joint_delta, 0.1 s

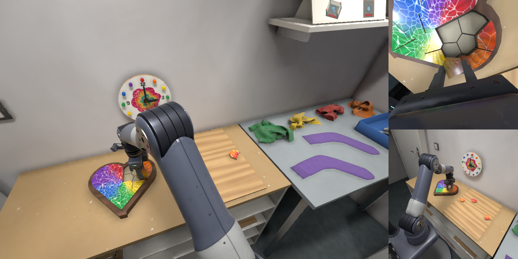R joints -20 50 69 0 62 -59, 563 183 74, -1 -1 -100, 98 -19 -1, 42. Torso joints 472. Base. Camera 22 126 709, 73 -26 -63, -34 -94 0

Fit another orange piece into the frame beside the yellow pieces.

R481527461503509447490 B500500500
